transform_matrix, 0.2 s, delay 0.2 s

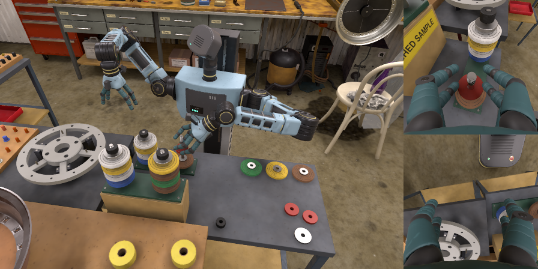R 329 -315 985, 0 0 -100, 0 100 0, 112, tips 19 -66 131, 19 66 131, -19 66 131, -19 -66 131. L 424 -14 912, 30 -71 -64, -92 -38 0, 41, tips 19 29 131, 19 -28 131, -19 -30 131, -19 30 131. Base. Camera 1088 273 1610, -71 -21 -67, -29 96 1
right matrix: -1.000 0.000 -0.002 0.329 0.000 1.000 0.002 -0.315 0.002 0.002 -1.000 0.985; gripper: 0.112; thumb: 0.019 -0.066 0.131; index: 0.019 0.066 0.131; middle: -0.019 0.066 0.131; ring: -0.019 -0.066 0.131
left matrix: 0.243 -0.924 0.295 0.424 -0.590 -0.382 -0.711 -0.014 0.770 -0.002 -0.638 0.912; gripper: 0.041; thumb: 0.019 0.029 0.131; index: 0.019 -0.028 0.131; middle: -0.019 -0.030 0.131; ring: -0.019 0.030 0.131
base: 0.000 0.000 0.000

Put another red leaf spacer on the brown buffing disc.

right matrix: -1.000 0.000 -0.002 0.329 0.000 1.000 0.001 -0.315 0.002 0.001 -1.000 0.985
left matrix: 0.243 -0.924 0.294 0.423 -0.592 -0.381 -0.710 -0.014 0.768 -0.001 -0.640 0.868; thumb: 0.019 0.028 0.131; index: 0.019 -0.029 0.131; middle: -0.019 -0.016 0.128; ring: -0.019 0.015 0.127
